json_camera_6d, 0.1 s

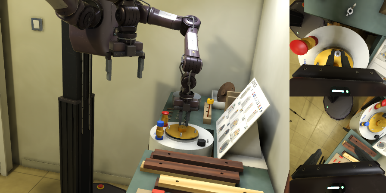R -72 -75 1075, -7 95 31, 88 -9 47, 110. L 184 127 1429, -6 95 32, 100 7 -1, 20. Base. Camera 1430, 6 -95 -31
{"right": {"position": [-0.072, -0.075, 1.075], "rotation": [-0.476, -0.302, 0.826, 0.877, -0.091, 0.473], "gripper": 0.110}, "left": {"position": [0.184, 0.127, 1.429], "rotation": [0.036, -0.315, 0.948, 0.997, 0.073, -0.014], "gripper": 0.020}, "base": [0.000, 0.000, 0.000]}

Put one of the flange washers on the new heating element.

{"right": {"position": [-0.071, -0.075, 1.075], "rotation": [-0.477, -0.302, 0.826, 0.877, -0.091, 0.473], "gripper": 0.110}, "left": {"position": [0.184, 0.127, 1.430], "rotation": [0.035, -0.317, 0.948, 0.997, 0.073, -0.013], "gripper": 0.038}, "base": [0.000, 0.000, 0.000]}
